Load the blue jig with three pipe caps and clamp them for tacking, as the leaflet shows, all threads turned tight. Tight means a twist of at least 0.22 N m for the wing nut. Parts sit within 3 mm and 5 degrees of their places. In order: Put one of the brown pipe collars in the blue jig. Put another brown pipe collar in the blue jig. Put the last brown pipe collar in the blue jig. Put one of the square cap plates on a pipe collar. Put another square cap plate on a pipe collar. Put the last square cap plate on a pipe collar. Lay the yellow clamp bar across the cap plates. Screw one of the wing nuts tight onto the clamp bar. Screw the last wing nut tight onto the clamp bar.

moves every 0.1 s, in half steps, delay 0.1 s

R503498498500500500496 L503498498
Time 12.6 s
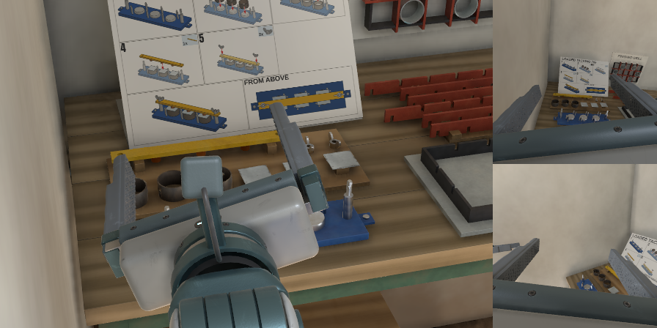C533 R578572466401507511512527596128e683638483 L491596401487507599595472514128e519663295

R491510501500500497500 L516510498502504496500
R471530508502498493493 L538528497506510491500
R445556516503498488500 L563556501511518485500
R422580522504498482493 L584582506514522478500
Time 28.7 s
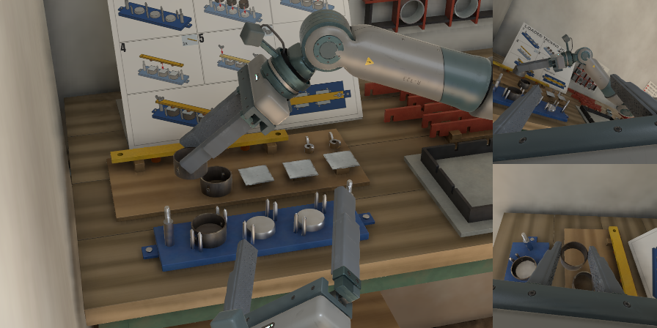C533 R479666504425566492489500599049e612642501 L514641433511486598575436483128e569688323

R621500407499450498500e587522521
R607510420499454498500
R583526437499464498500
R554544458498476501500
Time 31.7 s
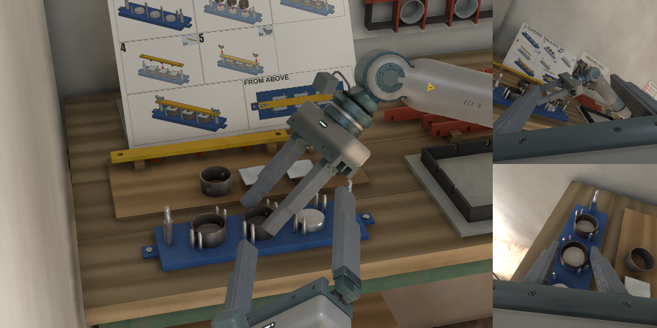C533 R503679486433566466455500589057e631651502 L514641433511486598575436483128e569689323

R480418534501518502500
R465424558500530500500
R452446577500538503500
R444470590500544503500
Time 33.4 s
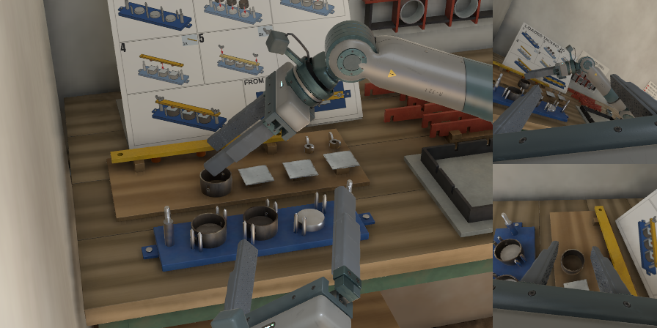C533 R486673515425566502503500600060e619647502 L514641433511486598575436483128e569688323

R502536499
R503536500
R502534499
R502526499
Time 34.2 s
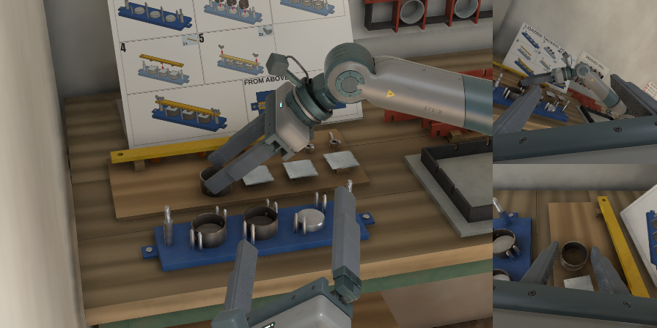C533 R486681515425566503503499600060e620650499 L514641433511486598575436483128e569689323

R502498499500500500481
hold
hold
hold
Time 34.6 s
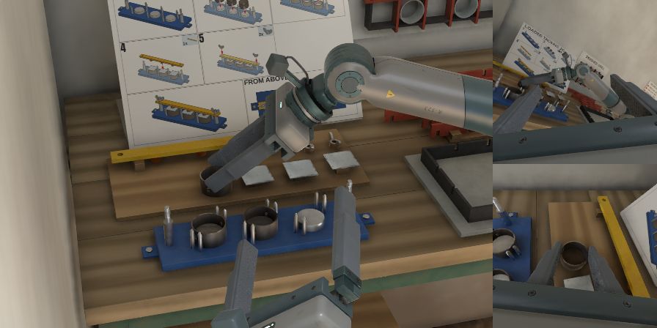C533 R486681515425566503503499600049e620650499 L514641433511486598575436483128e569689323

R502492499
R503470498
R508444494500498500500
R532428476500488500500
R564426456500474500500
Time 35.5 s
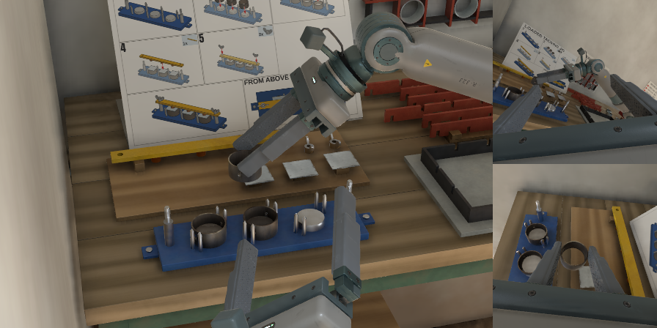C533 R500669505425566489484499599049e630646506 L514641433511486598575436483128e569689323

R621506415497452500500
R606516425499456498500
R576532447499468498500
R545542467
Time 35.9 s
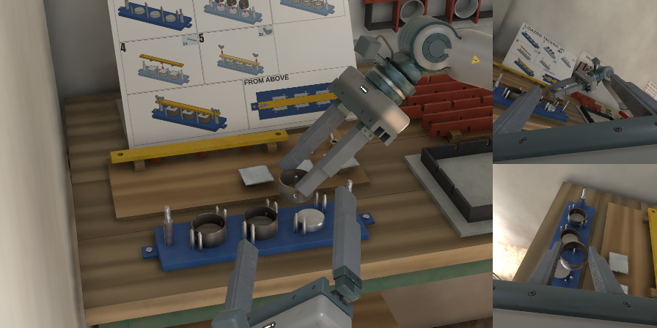C533 R518670493431566471461499592049e645648508 L514641433511486598575436483128e569689323

R521538485
hold
hold
hold
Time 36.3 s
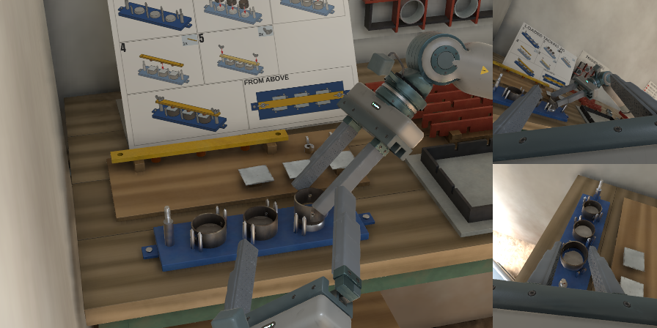C533 R521675490433566466455500589049e649650507 L514641433511486598575436483128e569689323

hold
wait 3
R500502497
R499506498500500503500
R499510498
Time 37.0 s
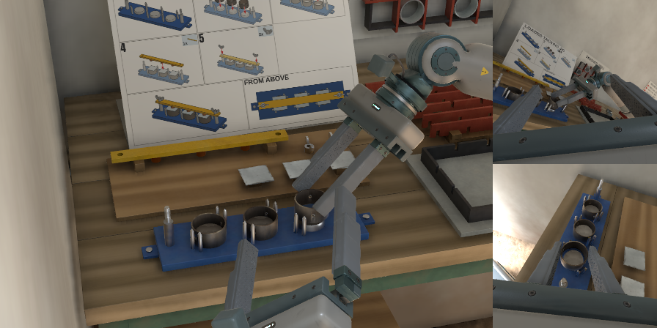C533 R522676490433566466455500590049e649650507 L514641433511486598575436483128e569689323

R500512500
R502512499
R502512499
R502512499
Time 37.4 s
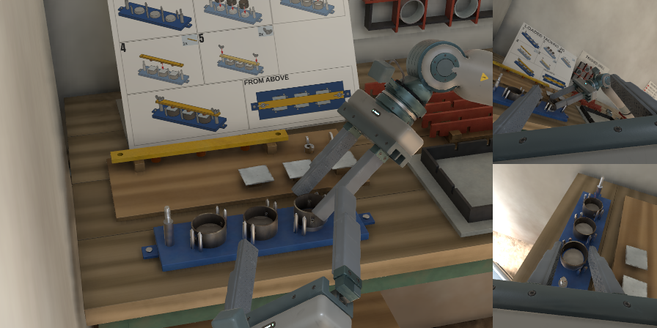C533 R521678490432565466455500589049e650651506 L514641433511486598575436483128e569689323

R502512499
hold
hold
hold
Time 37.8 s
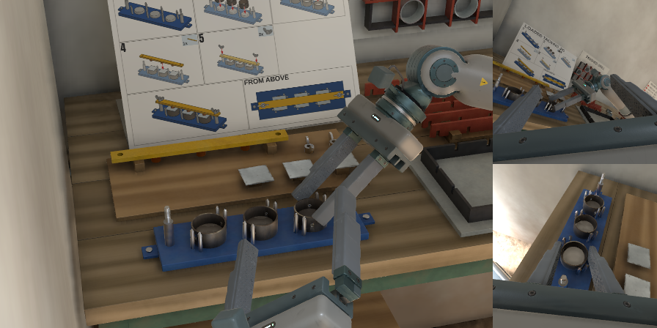C533 R521680490432565466455500590049e650652505 L514641433511486598575436483128e569689323

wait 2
R500500497500500500510
R500500497500500500508
R500496497
R500474500
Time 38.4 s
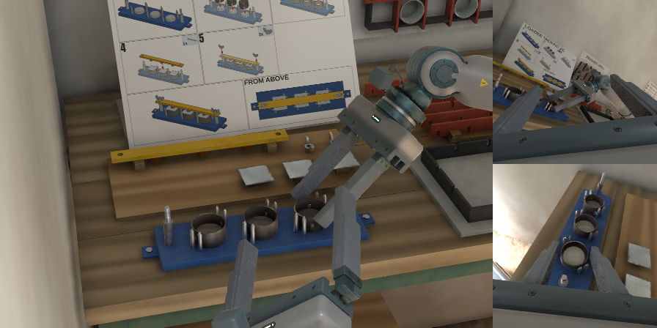C533 R521680490432565466455500590057e650652505 L514641433511486598575436483128e569689323

R498448504
R484424522500504500500
R467414544500508500500
R447432573498514501500
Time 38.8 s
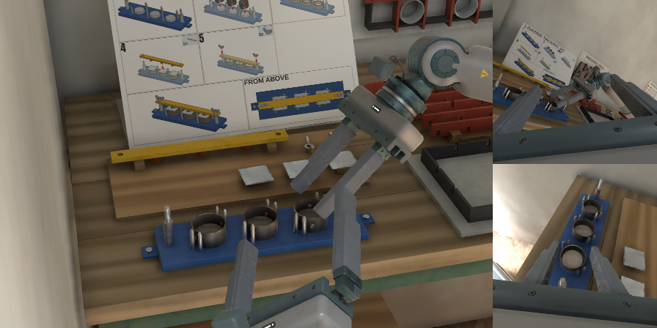C533 R521675491432565467456500590057e649650507 L514641433511486598575436483128e569689323

R432456594500518503500
R424480607498520504500
R421496609499520506500
R432514594500518503500
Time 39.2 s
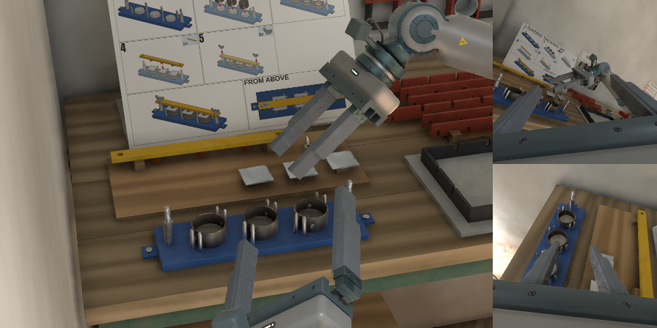C533 R512666504429565471463500593057e641644510 L514641433511486598575436483128e569689323

R449532572501514502500
R470546544501510502500
R486552522
R497540510
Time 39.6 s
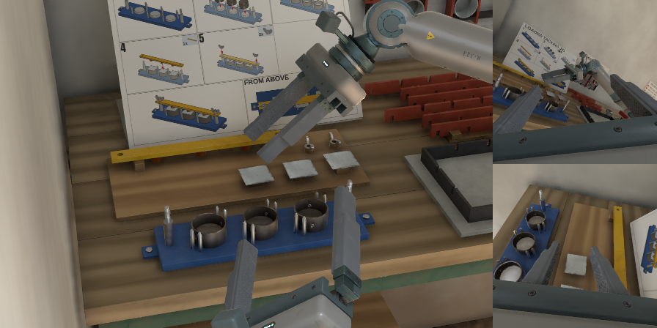C533 R502670516426563477470501595057e633643509 L514641433511486598575436483128e569689323

hold
hold
hold
hold
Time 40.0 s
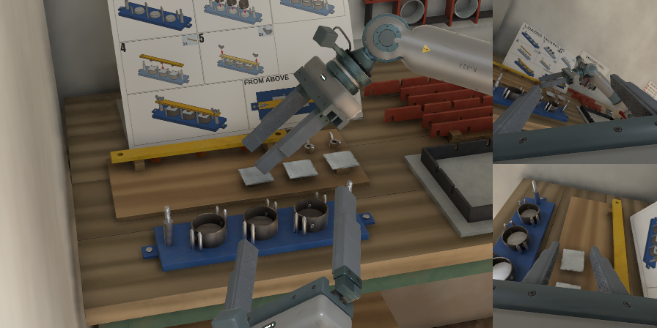C533 R502675518426563478471500596057e632645508 L514641433511486598575436483128e569689323

R500498497
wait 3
R500498497
hold
hold
R500516497
R500530500500502500500
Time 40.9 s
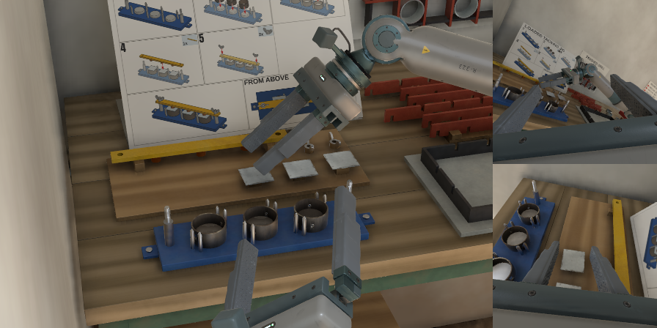C533 R502675518426563478472500596057e632645508 L514641433511486598575436483128e569689323

R500538500
R500532500
R502522499
hold
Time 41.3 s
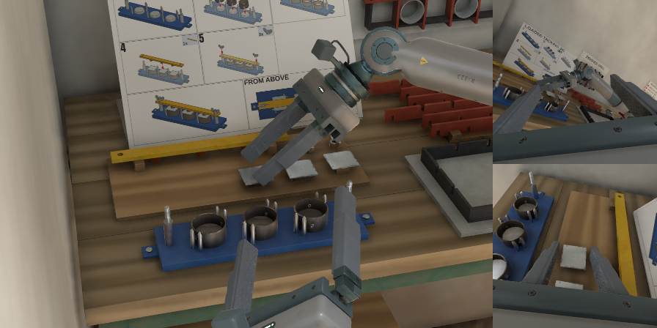C533 R502681518426563478472500596057e632647506 L514641433511486598575436483128e569689323

hold
hold
R502498499500500500485
hold
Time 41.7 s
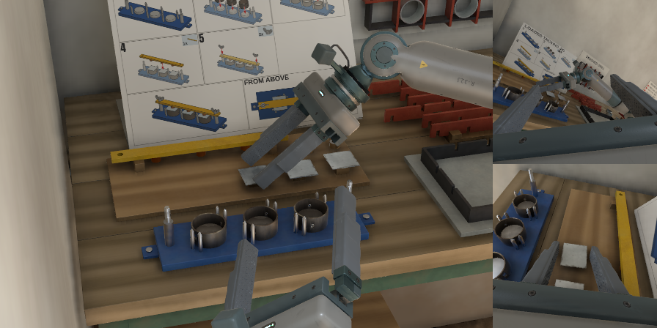C533 R502682518425563478472500596052e632647506 L514641433511486598575436483128e569689323

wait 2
R500492497500500500496
R498472494
R495448484
R479442451501502502500
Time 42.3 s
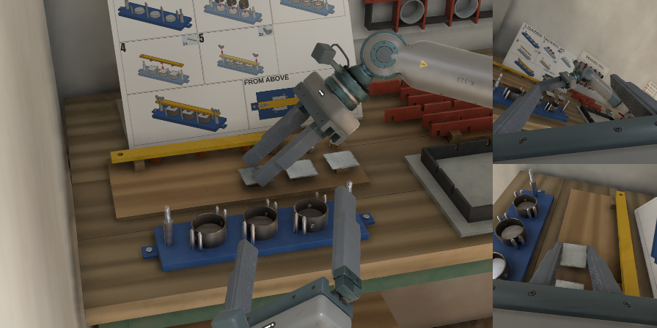C533 R501681518426563478472500596045e632647506 L514641433511486598575436483128e569689323

R465452414e472504488
R448468382500504500500e458518473
R442478369500504500500
R440484363500504500500
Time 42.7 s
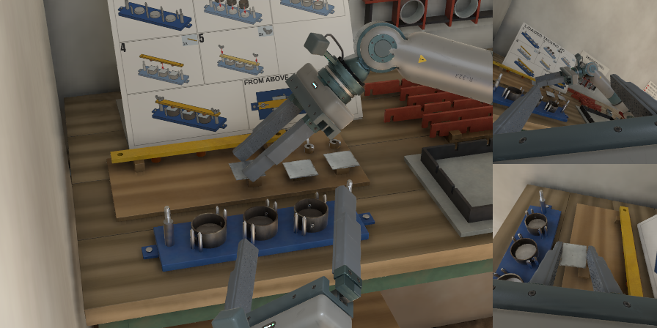C533 R497673508425563479473500596045e629647506 L514641433511486598575436483128e569689323

R443488368500504500500
R452498389
R464508417
R481510450
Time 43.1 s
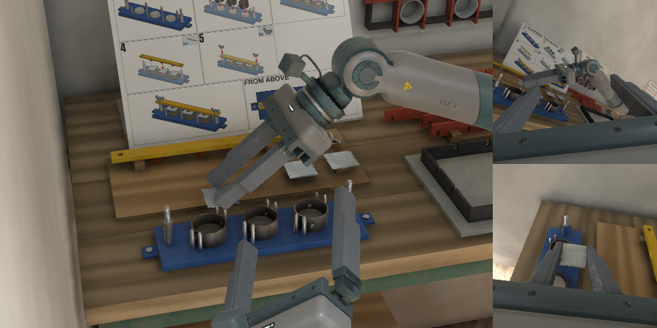C533 R488672488425563481476500597045e621650500 L514641433511486598575436483128e569689323

R492508476498502501500
hold
hold
hold
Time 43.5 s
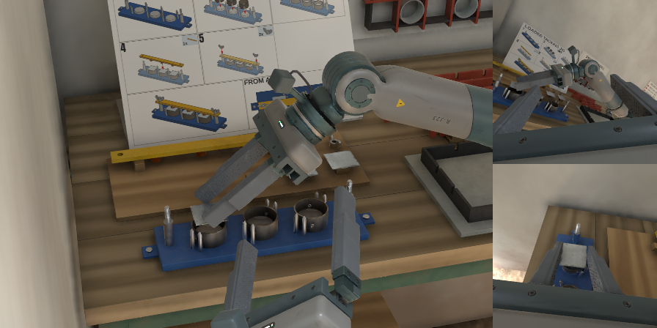C533 R485673482425563481476500597045e618652497 L514641433511486598575436483128e569689323

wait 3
R503498500
hold
hold
R503500500502500499500
R501502502
R501506502
R500508500
R502510499
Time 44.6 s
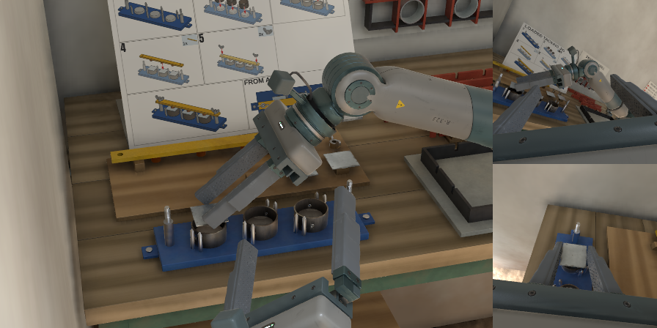C533 R485674482425564482477500597045e618652497 L514641433511486598575436483128e569689323

R502512499
R502512499
R502510499
R502508499
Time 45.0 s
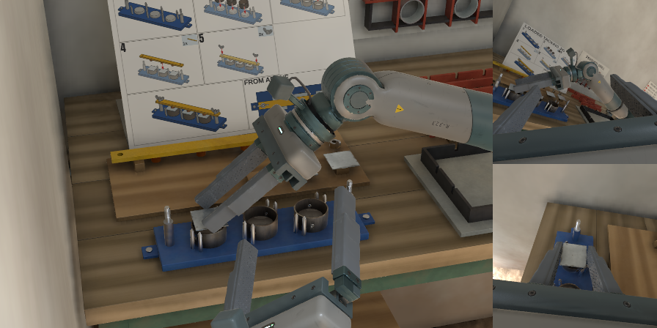C533 R485676482425564482477500597045e618653496 L514641433511486598575436483128e569689323

hold
hold
hold
R503500500502500499510
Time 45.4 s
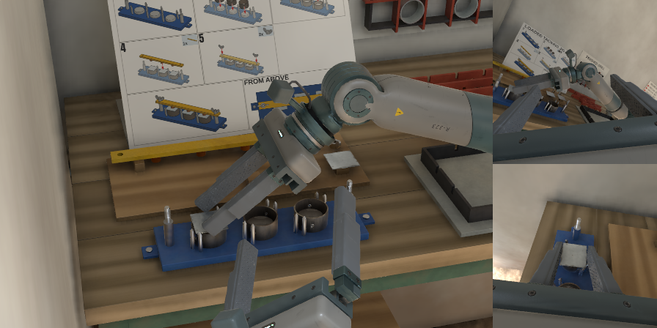C533 R485677482425563482477500597045e618653496 L514641433511486598575436483128e569689323

R503500500502500499507
hold
hold
R503484500
R504464502
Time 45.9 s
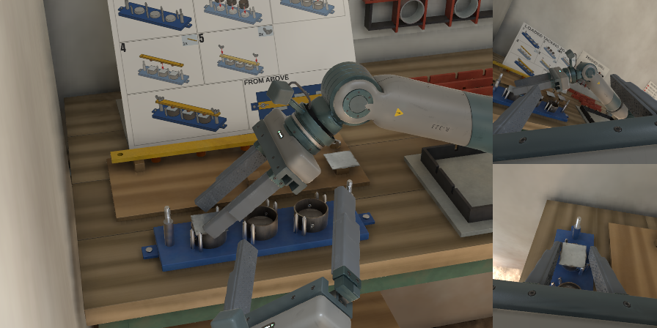C533 R485677482425564482477500597052e618653496 L514641433511486598575436483128e569689323

R519454519
R544460547
R567476575
R581488592
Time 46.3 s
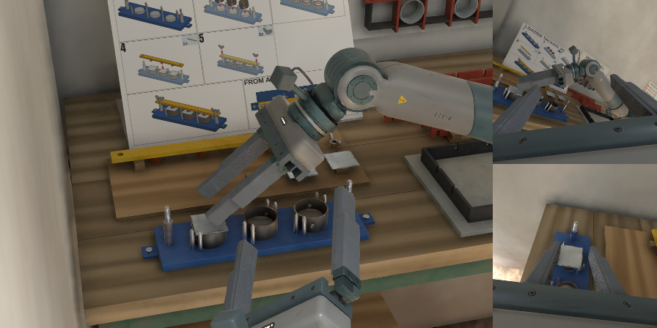C533 R487672484425564483477499597052e619651498 L514641433511486598575436483128e569689323

R587494600500500500503
R589496601
R589498601
R589498601499500498500
